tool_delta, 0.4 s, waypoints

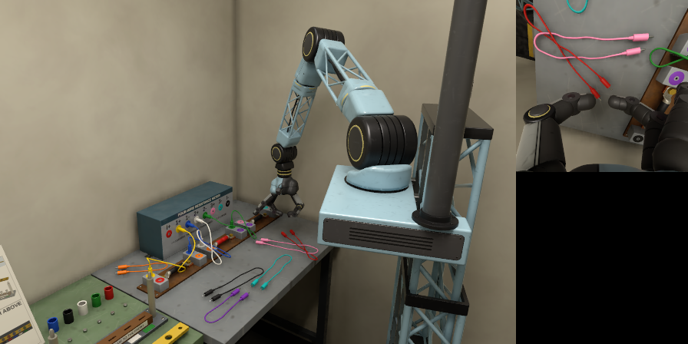R 124 734 1591, 5 100 -6, -92 6 38, 19, tips 0 -22 158, 30 123 158, 0 20 160, -30 125 157. Base. Camera 832, 0 32 95, 100 -1 0

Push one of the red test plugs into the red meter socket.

R486483533478498465501t500500501i500501499m500500500r500500500 B500500500
